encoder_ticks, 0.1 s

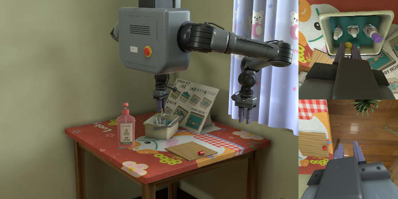R joints 77 37 -100 101 -74 -14 144, 440 -180 212, 0 0 -100, 15 -99 0, 29. L joints 81 64 -119 105 -55 -12 -127, 380 382 161, 0 0 -100, 96 27 0, 21. Torso joints 568. Base. Camera -1213 -1383 815, 63 74 -24, 76 -65 0
2924,2468,906,3194,1208,1891,3688,29,2974,2779,697,3237,1421,1912,604,21,568,0,0,2048

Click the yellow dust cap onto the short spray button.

2924,2467,906,3194,1208,1891,3688,29,2961,2780,700,3193,1436,1927,599,0,568,0,0,2048
